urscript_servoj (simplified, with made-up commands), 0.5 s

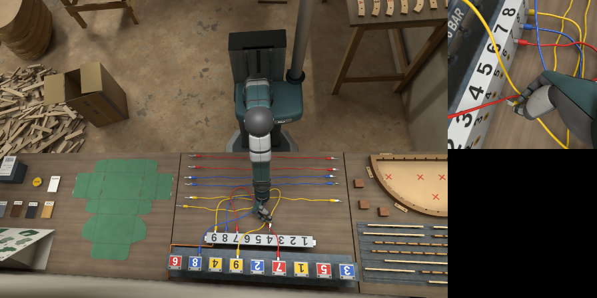R joints -2 47 121 -14 115, 576 45 35, 57 57 -60, 0 -72 -69, 0, tips 16 36 124, 16 57 125, 7 45 63. Torso joints 700. Base. Camera 755 30 1388, -37 -14 -92, -5 99 -14
servoj([-0.0407, 0.8145, 2.1063, -0.2488, 2.0104])
rq_move(254)
set_thumb([0.016, 0.036, 0.124])
set_index([0.016, 0.057, 0.125])
set_middle([0.007, 0.045, 0.063])
set_torso([0.700])
set_base([0.000, 0.000, 0.0000])

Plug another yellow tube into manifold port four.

servoj([-0.0421, 0.8296, 2.0742, -0.2323, 2.0077])
rq_move(255)
set_thumb([0.016, 0.047, 0.120])
set_index([0.018, 0.045, 0.121])
set_base([0.000, 0.000, 0.0005])
